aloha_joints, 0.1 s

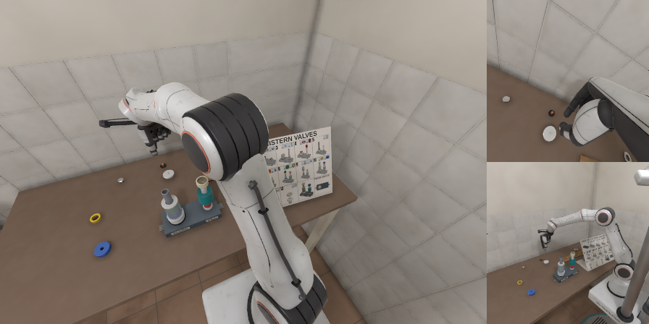R joints -20 24 88 -32 42 31, 732 221 187, -2 8 -100, 99 -12 -3, 3, tips 22 48 175, 23 84 176, 9 62 104, -14 57 92, -30 55 83. Torso joints 519. Base. Camera 16 125 737, 64 -28 -71, -40 -92 0
[-0.347, 0.417, 1.538, -0.551, 0.727, 0.542, 0.03, 0.022, 0.048, 0.175, 0.023, 0.084, 0.176, 0.009, 0.062, 0.104, -0.014, 0.057, 0.092, -0.030, 0.055, 0.083, 0.519, 0.000, 0.000, 0.000]

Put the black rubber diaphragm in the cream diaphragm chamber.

[-0.368, 0.597, 1.374, -0.731, 0.788, 0.743, 0.00, 0.023, 0.057, 0.172, 0.025, 0.074, 0.173, 0.009, 0.062, 0.100, -0.014, 0.058, 0.089, -0.029, 0.056, 0.080, 0.519, 0.000, 0.000, 0.000]
